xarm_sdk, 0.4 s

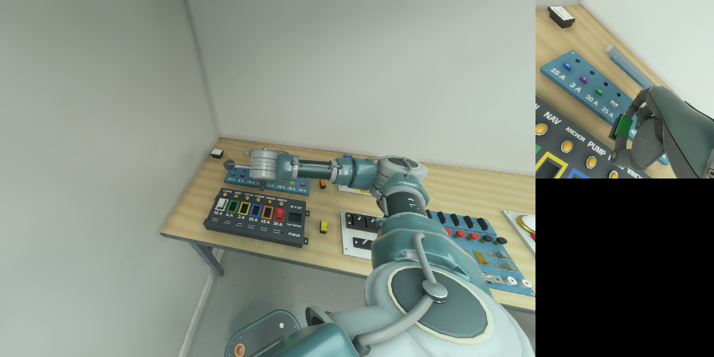R 531 -201 83, 1 1 -100, 87 -50 0, 18, tips 17 24 107, 17 68 108, 7 45 63, -10 43 56, -22 42 51. Base. Camera 124 -36 609, 60 -27 -75, -41 -91 0
arm.set_servo_cartesian([530.6, -200.7, 83.2, -180.0, -0.7, 59.9])
arm.set_gripper_position(158)
arm.move_thumb(17.4, 23.6, 106.9)
arm.move_index(17.2, 68.0, 108.0)
arm.move_middle(6.5, 44.9, 62.9)
arm.move_ring(-10.2, 43.4, 55.5)
arm.move_little(-22.1, 42.1, 50.9)
base.move(0.0, 0.0, 0.0)

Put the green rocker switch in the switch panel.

arm.set_servo_cartesian([510.0, -100.4, 82.0, -180.0, -0.8, 55.7])
arm.set_gripper_position(24)
arm.move_thumb(17.7, 33.9, 103.0)
arm.move_index(19.2, 56.5, 103.0)
arm.move_middle(6.6, 45.0, 62.9)
arm.move_ring(-10.5, 42.9, 55.8)
arm.move_little(-21.4, 41.3, 50.8)
base.move(0.0, 0.1, 0.0)
